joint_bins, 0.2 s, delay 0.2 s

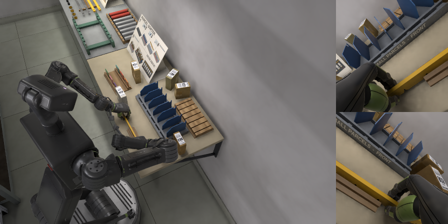R joints 75 16 -123 121 -153 95 -46, 350 -56 23, 4 -2 -100, 97 -24 5, 7, tips 15 37 125, 24 58 126, 6 58 126, -10 40 66, -21 39 60. L joints 64 55 -105 121 14 -54 80, 408 171 22, 4 -1 -100, -96 27 -4, 6, tips 15 -33 125, 24 -54 126, 7 -54 126, -10 -40 66, -21 -39 60. Torso joints 445. Base. Camera -17 -668 1326, 41 43 -81, 74 -67 1

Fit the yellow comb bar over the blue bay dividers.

129 129 129 129 129 128 128 0 130 136 119 127 122 124 127 123 124 128 128 127 129 128 128 129 129 128 130 129 127 127 0 129 125 125 127 130 127 127 130 126 128 128 126 128 127 127 128 128 128 128
